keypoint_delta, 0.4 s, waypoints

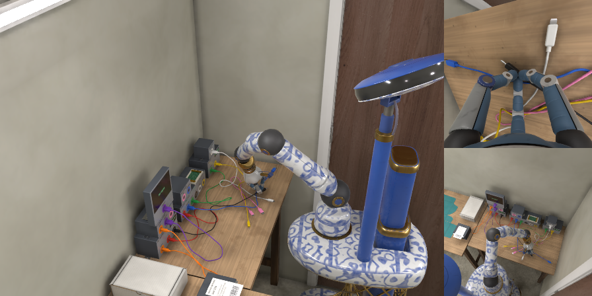R 118 1329 1712, 30 93 21, -75 37 -54, 3, tips 0 -10 146, 8 5 146, -8 4 146. Base. Camera 2189, -2 54 84, 100 4 0

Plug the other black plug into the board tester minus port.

R506500501506499500499502496t500500500i500500500m500500500 B500500499
